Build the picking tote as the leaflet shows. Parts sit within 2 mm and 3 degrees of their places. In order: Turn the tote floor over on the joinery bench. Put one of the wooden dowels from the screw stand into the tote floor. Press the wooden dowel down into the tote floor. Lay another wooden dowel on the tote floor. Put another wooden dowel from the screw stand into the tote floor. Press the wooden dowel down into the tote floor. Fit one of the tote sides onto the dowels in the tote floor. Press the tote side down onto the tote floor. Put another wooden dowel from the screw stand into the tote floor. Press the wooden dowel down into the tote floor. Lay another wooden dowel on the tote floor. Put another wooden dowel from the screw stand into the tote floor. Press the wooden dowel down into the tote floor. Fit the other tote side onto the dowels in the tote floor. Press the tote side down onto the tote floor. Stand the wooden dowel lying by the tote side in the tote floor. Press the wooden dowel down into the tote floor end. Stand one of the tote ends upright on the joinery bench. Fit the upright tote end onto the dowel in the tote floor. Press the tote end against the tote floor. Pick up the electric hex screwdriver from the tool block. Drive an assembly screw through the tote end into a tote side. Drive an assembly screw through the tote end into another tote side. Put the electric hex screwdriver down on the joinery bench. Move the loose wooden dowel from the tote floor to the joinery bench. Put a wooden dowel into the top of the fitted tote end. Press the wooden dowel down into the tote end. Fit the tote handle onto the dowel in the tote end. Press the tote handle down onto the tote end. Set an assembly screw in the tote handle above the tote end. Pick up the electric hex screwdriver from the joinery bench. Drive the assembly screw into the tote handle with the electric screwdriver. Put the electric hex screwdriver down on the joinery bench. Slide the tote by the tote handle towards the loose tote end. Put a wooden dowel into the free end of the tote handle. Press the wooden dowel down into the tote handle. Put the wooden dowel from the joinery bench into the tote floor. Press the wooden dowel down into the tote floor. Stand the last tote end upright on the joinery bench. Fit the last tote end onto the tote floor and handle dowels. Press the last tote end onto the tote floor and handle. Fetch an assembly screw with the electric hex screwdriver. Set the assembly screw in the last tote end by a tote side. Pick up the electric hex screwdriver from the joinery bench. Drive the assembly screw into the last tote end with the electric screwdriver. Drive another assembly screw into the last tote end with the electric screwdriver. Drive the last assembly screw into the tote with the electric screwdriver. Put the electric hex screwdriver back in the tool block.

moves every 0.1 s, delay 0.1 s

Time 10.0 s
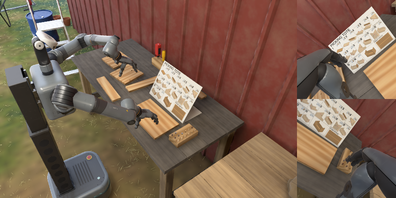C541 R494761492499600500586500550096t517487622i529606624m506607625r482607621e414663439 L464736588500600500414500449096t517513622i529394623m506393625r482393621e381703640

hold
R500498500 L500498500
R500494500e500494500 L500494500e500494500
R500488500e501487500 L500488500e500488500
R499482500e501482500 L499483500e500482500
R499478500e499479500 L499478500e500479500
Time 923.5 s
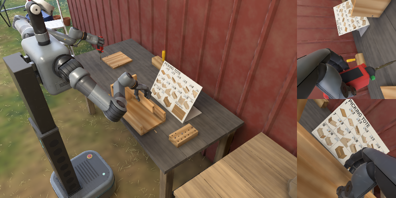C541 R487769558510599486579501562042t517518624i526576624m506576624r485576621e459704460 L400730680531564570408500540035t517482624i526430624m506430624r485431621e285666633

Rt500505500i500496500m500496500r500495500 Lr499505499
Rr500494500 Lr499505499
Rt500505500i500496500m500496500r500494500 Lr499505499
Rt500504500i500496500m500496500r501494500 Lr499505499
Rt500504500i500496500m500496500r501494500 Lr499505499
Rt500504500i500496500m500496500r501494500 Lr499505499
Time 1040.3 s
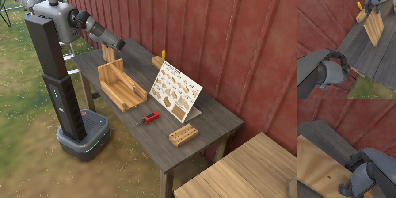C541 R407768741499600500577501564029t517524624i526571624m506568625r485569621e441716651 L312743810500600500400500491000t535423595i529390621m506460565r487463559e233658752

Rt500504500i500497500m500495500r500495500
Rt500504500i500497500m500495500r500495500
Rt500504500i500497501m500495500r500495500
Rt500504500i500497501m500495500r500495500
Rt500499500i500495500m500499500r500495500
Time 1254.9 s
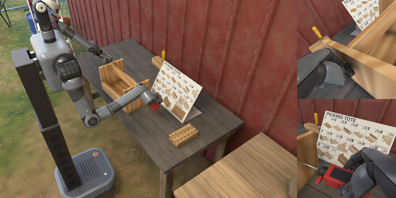C541 R504773554473589537578498562035t516519624i526570624m506571623r485572620e419739482 L415780668505597476402500480000t537436602i525456564m506459565r487462559e325674659

R495500505r498495499
Rr498495499
Rt512555473r498495499
Ri498470488r498495499
Rr498495499
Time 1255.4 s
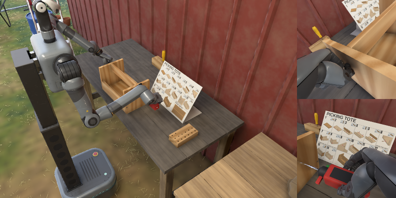C541 R504773554473589537578498562035t516518624i526570624m506571623r485572620e418740482 L415780668505597476402500480000t537436602i525456564m506459565r487462559e325674659

R495501504m500485495r497495500
Rr497495500 Li500500501
Rr497495500 Lt502494495i500500501
Rr498495499 Li500500499
R495500505r498495499 Li500500499
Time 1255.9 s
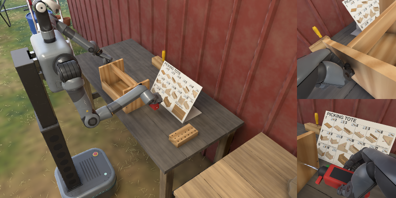C541 R504774554473589537578498562035t516518624i526570624m506571623r485572620e418740482 L414780669505597476402500480000t537436602i525456564m506459565r487462559e324674659

Rr498495499
Rr498495499
Rr498495499
Rr498495500
Rr497495500 L504499495t501494496
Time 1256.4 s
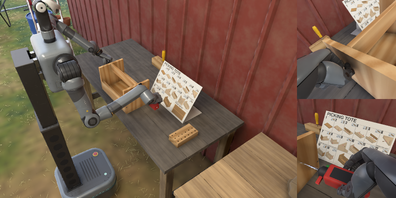C541 R504773554473589537578497562035t516518624i526569624m506571623r485572620e418740482 L414780669505597476402500480000t537435601i525455563m506459565r487462559e324674659

Rr498495500
Rr498495499
Rt513555473r498495499
R495500504r498495499
Rr498495499
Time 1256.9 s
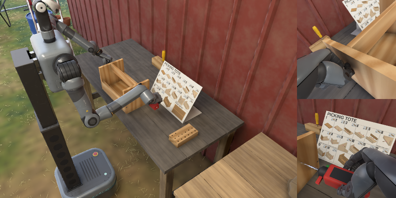C541 R504773555473589537578497562035t516518624i526569624m506571623r485572620e418740482 L414780669505597476402500480000t537435601i525455563m506459565r487462559e324674659

R496501505m500485496r498495499
R496501505r498495500
Rt512555472r498495500
Rr498495500
Rr498495499
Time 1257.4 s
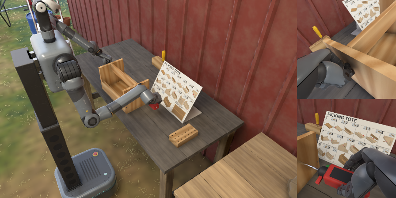C541 R503773555473589537578497562036t516518624i526569624m506571623r485572620e418740482 L414780669505597476402500480000t537435601i525455563m506459565r487462559e324674659

Rt513555472r498495499
R495500504r498495499
Rr498495499
R496501505r498495499
Rr498496500
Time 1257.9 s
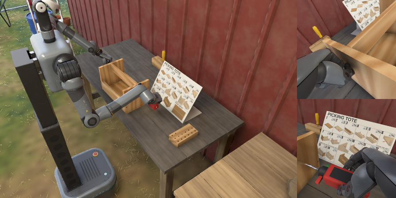C541 R503773555474589537578497562036t517518624i526569624m506571623r485571620e418740482 L414780669505597476402500480000t537435601i525455563m506459565r487462559e324674659

Ri498471489r498496500
Rr498495499
R496500504r498495499
Rr498495499
Rr498496500
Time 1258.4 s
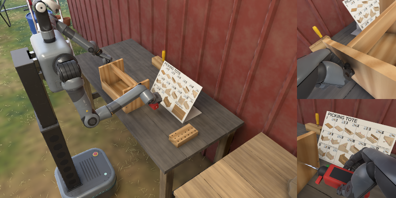C541 R503773555474589537578497562036t517518624i526569624m506571623r485571620e418740483 L414780669505597476402500480000t537435601i525455563m506459565r487462559e324674659

R496501504r498496500
Rr498495499
R496500504r498495499
R496500504r498495499 Lt502494495
R496501504499499504500r498496500
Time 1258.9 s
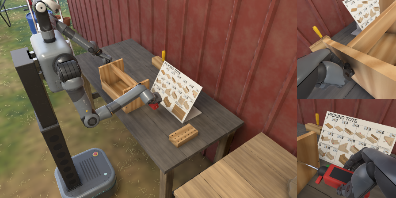C541 R503773555474589537578497562036t517518624i526569624m506571623r485571620e418740483 L414780669505597476402500480000t537435601i525455563m506459565r487462559e324674659

Rr498496500
Rr498496500
Rr498495499
Rr498495499
R496500503r498495499
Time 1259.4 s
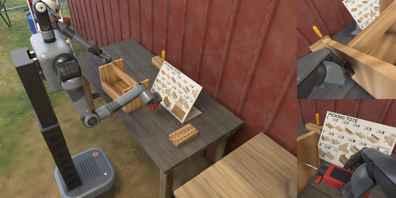C541 R503773556473589537578497563036t517518624i526569624m506571623r485571620e418740483 L414780669505597476402500480000t537435601i525455563m506459565r487462559e324674659

Rr498495499
Rr498496499
Rr498496500
Rr498496500
R497501503m500486496r498496500
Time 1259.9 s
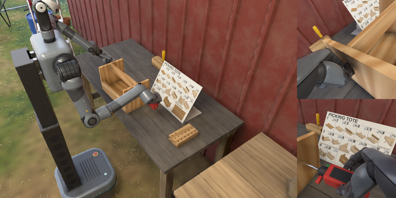C541 R503773556473589537578497563036t517518624i526569624m506570623r485571620e418740483 L414780669505597476402500480000t537435601i525455563m506459565r487462559e324674659

Rr498495499 Lt501494496
R496500503r498495499
Rr498495499
Rr498496500
R497501503r498496500 L505499495t502494496
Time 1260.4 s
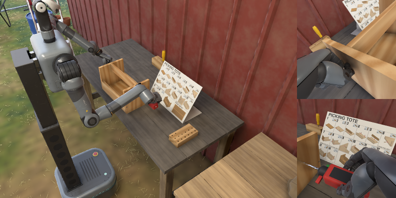C541 R502773556473589537578497563036t517518624i526569624m506570623r485571620e418740483 L414780669505597476402500480000t537435601i525455563m506459565r487462559e324674659

Rr498496500
Rr498495499
R497500503r498495499
Rr498495499
Rr498495499
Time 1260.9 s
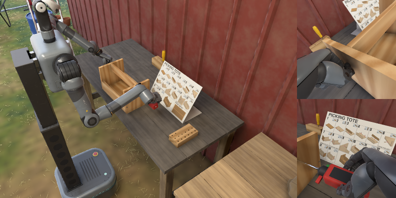C541 R502773556473589537578497563036t517518624i526569624m506570623r485571620e418740483 L414780669505597476402500480000t537435601i525455563m506459565r487462559e324674659

Rr498495499
Rr498496499
Rr498496500
Rr498496500
Rt512556471r498496500
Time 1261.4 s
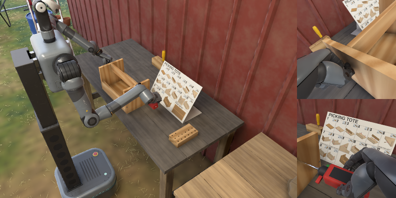C541 R502773556473589537578497563036t517518624i526569624m506570623r485571620e418740483 L414780669505597476402500480000t537435601i525455563m506459565r487462559e325674659

Rr498495499
Rm499487497r498495499
R497501502t512555472r498495499
Rr498495499
Rr498495499
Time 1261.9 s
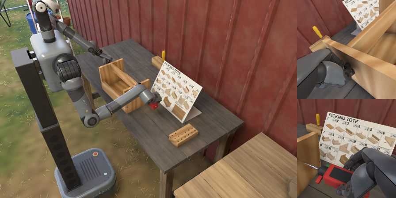C541 R502773556473589538578497563036t517518624i526569624m506570623r485571620e418740483 L414780669505597476402500480000t537435601i525455563m506459565r487462559e325674659

Rt511556471r498495499
Rr498496499
Rr498496499 Lt501495496
Rt511555472r498496499
Rr498496500
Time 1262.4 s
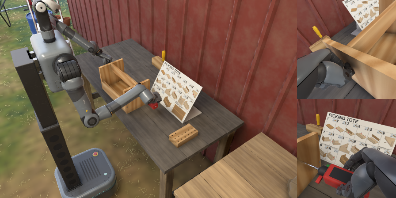C541 R502773556473589538578497562036t517518624i526570624m506570623r485571620e418740483 L414780669505597476402500480000t537435601i525455563m506459565r487462559e325674659

Rr498496500
Rt512556471r498496500
Rr498495499
Rr498495499
Rt511555471r498495499
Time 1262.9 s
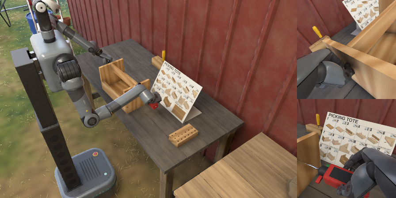C541 R502773556474589538578497562036t517518624i526570624m506571623r485571620e417740483 L414780669505597476402500480000t537435601i525455563m506459565r487462559e325674659

Rr498495499
Rr498495499
Rr498495499
Rr498495499
Rr498496499
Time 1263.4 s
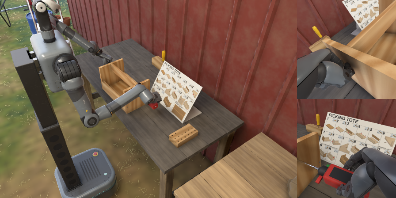C541 R502773556474589538578497562036t517518624i526569624m506570623r485571620e417740483 L414780669505597476402500480000t537435601i525455563m506459565r487462559e325674659

Rr498496499
Rr498496500
Rr498496500
Rr498495500
R497501502r498495499
R496500503r498495499
R496500504r498495499 Lt500495497
Rr498495499
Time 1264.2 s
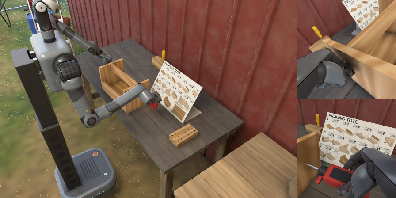C541 R502773556474589538578496562036t516518624i526569624m506571623r485571620e417740483 L414780669505597476402500480000t537435601i525455563m506459565r487462559e325674659

Rr498495499
Rr498495499 Lt501495496
R496501503r498495500
Rr498495500
Rr498495499
Rt513556471r498495499
Rr498495499 Lt502495496
Rm499487498r498495499
R498500502r498495499
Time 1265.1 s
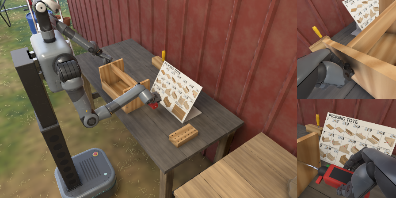C541 R502773557474589538578496562036t516518624i526569624m506571623r485571620e417740483 L414780669505597476402500480000t537436601i525455563m506459565r487462559e325674659

R500500500r498495499
R501500498r498495500
R502499496r498495500
R502499496499500503500r498495499
R501500496500500501500r498495499
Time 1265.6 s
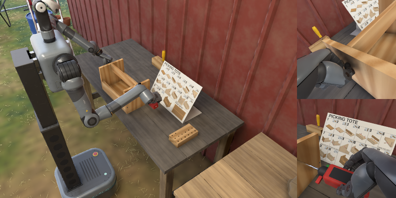C541 R503773556474589538578496563036t517518624i526569624m506571624r485571620e418740483 L415780668505597476402500480000t538435601i525455563m506459565r487462559e325674659

R499499497500500499500r498495499 Lt500494496
R499498497500501500500r498496499
R499499497500501501500r498496499 Li500501500
R500499498500500500500r498496500
R500498498502500498500r498496500
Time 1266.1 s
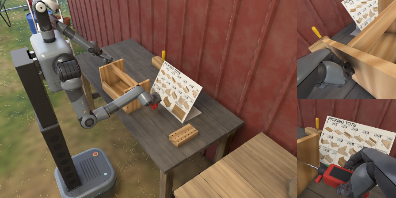C541 R503773555479588542578489562035t519519624i526570625m506571625r485571620e414740481 L415780668505597476402500480000t538435601i525455563m506459565r487462559e325674659

R500498498503501497500t509554471r498495499
R499498498502502497500m499486495r498494499 Lt499495497
R499498498503502496500t508553472i497468488r498494499e491500493
R500498498r498494499
R501498497m500485495r498494498e500498489
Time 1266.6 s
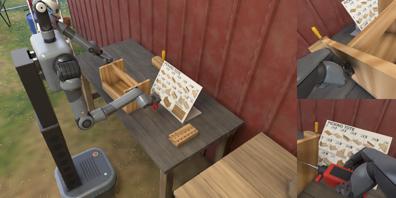C541 R502773554486588546577480560035t520520623i526572625m506572625r485571621e411740479 L415780668505597476402500480000t537435602i525455563m506459565r487462559e325674659

R503498497t507553472i497467487r498494498e502497490 Lt500496496
R502498496r498494498 L500499499t499496496
R502499497r498494499
R502499497r498494499 Lt499497497
R503499496501500499500t506552473r498495499
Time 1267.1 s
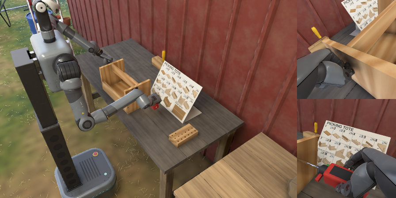C541 R503773553486587547578480560035t521520623i526572625m506572625r485571621e412739476 L415780668505597476402500481000t537435601i525455563m506459565r487462559e325674659

R505499493r498494498
R506500491r498494498
R506499491500500499500r498494499
R504499494t505552473r498495499
Rr498494499
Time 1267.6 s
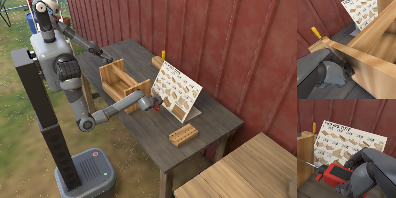C541 R506773550488587547577478560035t520520623i526572625m506572625r485571621e414739475 L415780668505597476402500481000t537435601i525455563m506459565r487462559e325674659

Rr498494498 Lt499497498
R499498499r498494498
R499499499501500500500r498494498
R500499499t505552473r498494499
Rr498494499
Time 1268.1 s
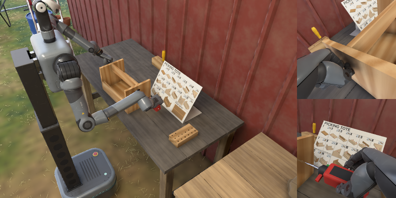C541 R506773549488587548577478560035t519520623i526572625m506572625r485571621e414739474 L415780668505597476402500481000t537435601i525455563m506459565r487462559e325674659

R500498499m500484495r498494499
R500485499r498493498 L490507503
R499466500r498493498 L477517509t500498498
R499455500m500484494r498493498 L468522512t500499500
R499453500r498493498 L466523513t500501500
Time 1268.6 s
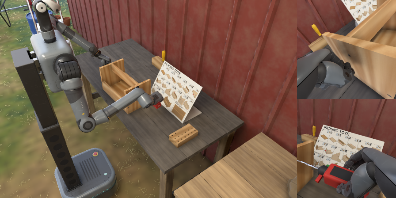C541 R507763549488587548577478560035t518520623i526572625m506572625r485572621e414738473 L409784670505597476402500481000t537435601i525455563m506459565r487462559e324675659

R500452500r498493498 L466523513
R500454501500500500500r498493498 L467522513
R500467500r498493498e509499502 L477515509
R500486499r498493498 L491506503t500499500i500501500
Rr498494498 L499501500
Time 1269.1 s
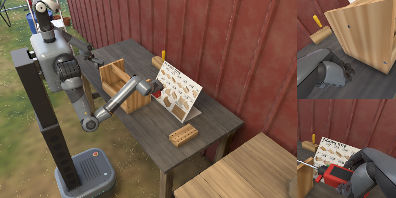C541 R506742549488587547577478560035t518520623i526572625m506572625r485572621e420737472 L394795676505597476402500480000t537437602i525456563m506459565r487462559e316683655

Rr498494499
Rr498494499 Li500501500
Rt506552474r498494499 Lt499498499
Rr498493498 B500500502
Rt506552474r498493498 Li500501501 B500500510
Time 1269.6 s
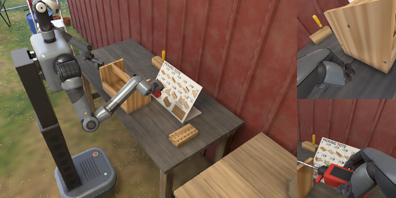C541 R506742549488587548577478560035t518521623i526572625m506572625r485573621e420737473 L394795676505597477402500481000t538437602i525457563m506459565r487462559e316683654

Rr498493498 B500500525
R499499501r498493498 L499500501 B500500541
Rm500483494r498493498 L498500501 B500500554
R498498502r498493498 B500500563
Rr498493499 L498500500 B500500569
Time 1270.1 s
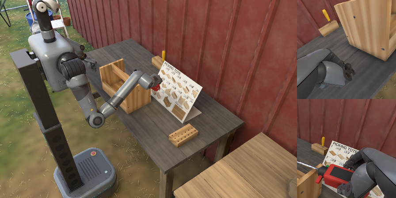C541 R502743573481587545567478571035t517521623i526572625m506572625r485573621e428737483 L371795680508597478406500465000t537437603i525457564m506459565r487462559e297683646

Rr498493499 B500500572
Rr498493499 B500500571
Ri497468487r498493498 B500500568
Rr498493498 B501500561
Rr498493498 B501500551
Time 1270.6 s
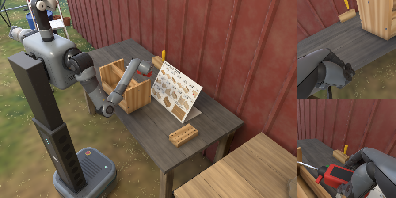C541 R488743605471587539548478585035t517521623i526572625m506573625r485573621e437737499 L335795678513597480417500444000t537437603i525457564m506459565r487462559e274683630

Rr498493498 B500500538
Rr498493498 L501500500 B500500524
Rr498493499 B501500509
R502499497r498493499 L502499500 B505500503
Rr498493499 B514500507
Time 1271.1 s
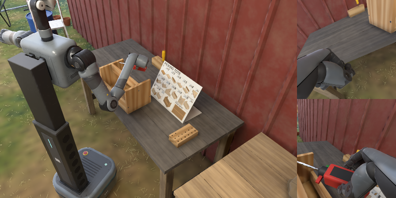C541 R480742619467587536539478589035t517521623i526572625m506573625r485573621e441737510 L320795675515597482423500436000t537437603i525457564m506459565r487462559e263684619

Rr498493498 B525500516
Rr498493498 B535501526
R500501506r498493498 L500502503 B543501533
Rr498493498 L499502502 B550502537
Rr498493499 B556502539
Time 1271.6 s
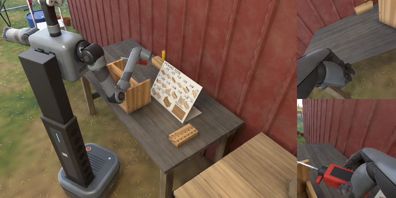C541 R482743643464587534532478592035t517521623i526572625m506572625r485573621e449737527 L319795687516597483428500430000t537437603i525457564m506459565r487462559e265683626

Rr498493499 B561503542
Rr498493499 B565503543
Rr498493498 B567503544
Rr498493498 L499501501 B567503543
R499499501r498493498 B565503543
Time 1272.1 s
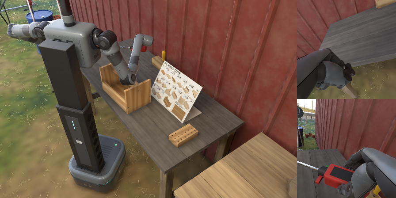C541 R478743692459587527517478596035t517521623i526572625m506573625r485573621e464737572 L310795710519597486441500420000t537437603i525457564m506459565r487462559e266683640

Rr498493498 B563503541
Rr498493498 B558503537
Rr498493499 B552502532
Rr498493499 B544502526
Rr498493499 B537501522
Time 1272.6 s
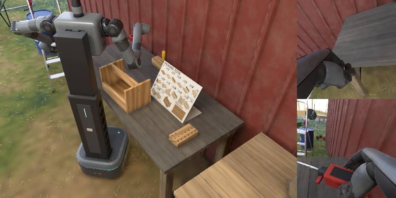C541 R467743737456587521503478598035t517521623i526572625m506573625r485573621e472737618 L298795730521597488453500412000t537437603i525457564m506459565r487462559e266683654

Rr498493498 B528501517
R501497496r498493498 L501498499 B517501510
Rr498493498 B507501504
Rr498493499 L500498497
Rm500482493r498493499
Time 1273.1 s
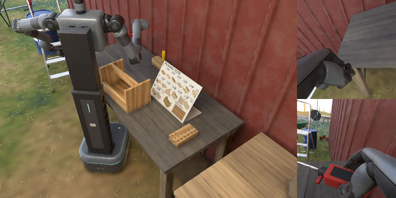C541 R463743751455587518498478598035t517521623i526572625m506573625r485573621e473737636 L294795737522597489457500410000t537437603i525457564m506459565r487462559e265683661

Rr498493499
Rr498493498
Rt508552474r498493498
Rr498493498
Rr498493498
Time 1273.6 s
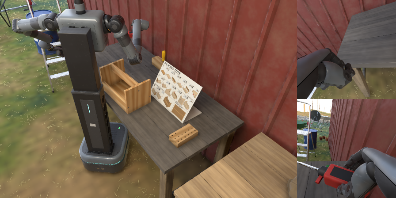C541 R463743751455587519498478598035t517521623i526572625m506572625r485573621e473737635 L294795736521597490457500410000t537437603i525457564m506459565r487462559e265683661

Rr498493499
Rr498494499
R501499500r498494499 B500500500
R506500499497503495500r498493498
R513501498493506489500r498493498
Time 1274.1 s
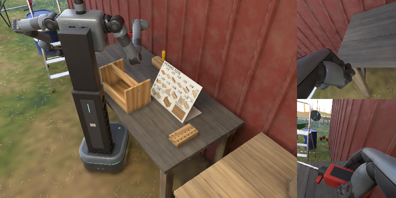C541 R464743751456588519499479598035t517521623i526572625m506572625r485573621e473737635 L294795736521597490457500410000t537437603i525457564m506459565r487462559e265683661

R516501497492508486500r498493498
R517501497492508486500r498494499
R516502497491508486500r498494499
R517502497491508486500r498494499
R516502497492508486500r498493499
